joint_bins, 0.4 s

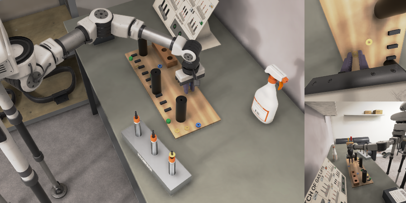R joints -30 88 99 78 91 81 41, 832 -91 42, 0 1 -100, -100 -2 0, 19. Torso joints 657. Base. Camera 318 -953 1209, 23 58 -78, 91 -42 -4

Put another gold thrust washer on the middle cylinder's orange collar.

124 150 112 158 111 147 111 31 128 128 128 128
